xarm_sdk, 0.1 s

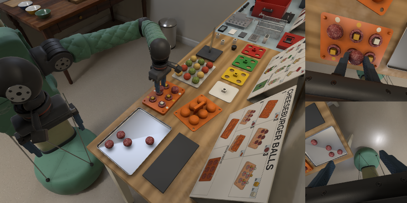R 636 78 1139, 0 0 -100, 0 -100 0, 110. L 516 547 933, 1 -1 -100, 20 -98 1, 35. Base. Camera 1010 108 1579, -52 41 -75, 65 76 -4
right.set_servo_cartesian([636.3, 78.3, 1139.1, 179.9, 0.1, 0.0])
right.set_gripper_position(850)
left.set_servo_cartesian([515.6, 546.8, 933.2, 179.3, -0.6, 11.3])
left.set_gripper_position(269)
base.move(0.0, 0.0, 0.0)

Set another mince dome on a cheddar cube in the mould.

right.set_servo_cartesian([636.4, 77.8, 1139.1, 179.9, 0.2, 0.0])
left.set_servo_cartesian([496.6, 590.4, 927.6, 180.0, -0.3, 11.4])
left.set_gripper_position(241)
